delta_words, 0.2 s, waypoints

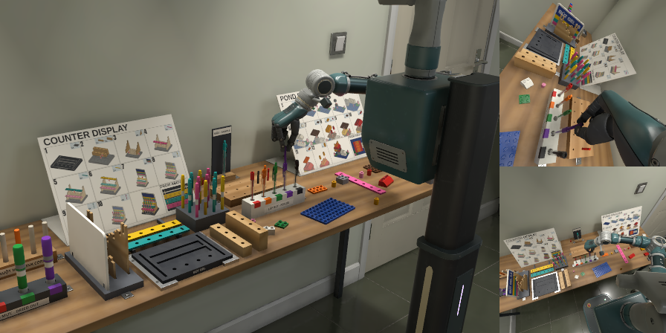R 128 593 1664, 0 100 6, -96 1 -26, 0, tips 14 35 125, 16 52 126, 7 44 72, -10 41 64, -22 39 57. Base. Camera 785, 1 37 93, 100 -4 0

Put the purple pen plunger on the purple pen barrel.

R right 5 down 27 tipleft 1t501505499i500500500m500500500r500500500l500500500 B500499500
